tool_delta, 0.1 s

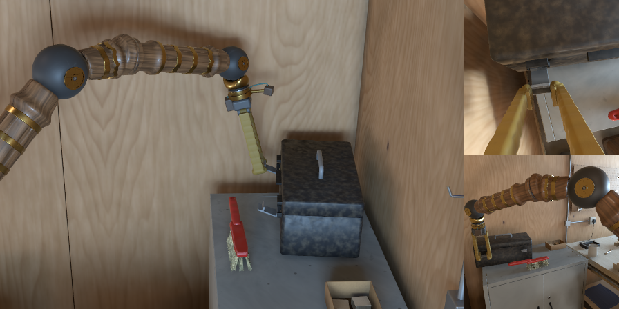R 97 977 2072, 27 96 -1, -5 0 -100, 36. Camera 1089, 1 42 91, 100 -2 0

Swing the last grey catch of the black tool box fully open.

R497500506499499500514
